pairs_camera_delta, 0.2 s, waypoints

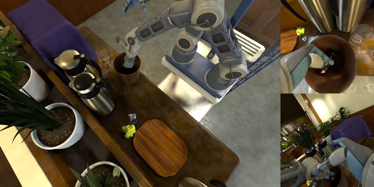R -29 -394 676, -13 96 -23, -99 -11 11, 81, tips 13 -10 103, 18 89 104, 3 90 105, -11 90 102. L -84 -185 871, -14 -10 98, 19 -98 -7, 0, tips 7 -45 100, 17 -27 99, 5 -38 52, -8 -36 47. Camera 877, -3 -38 -92

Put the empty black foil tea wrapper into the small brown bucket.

R: position x=+0 y=+0 z=+0 | L: position x=-1 y=+14 z=+32 rotation rx=+0.0 ry=+0.0 rz=+0.1 grip=+1 thumb thumb_x=+7 thumb_y=-7 thumb_z=-2 index index_x=+1 index_y=+3 index_z=-2 middle middle_x=+0 middle_y=+0 middle_z=+1 ring ring_x=+0 ring_y=+0 ring_z=+0
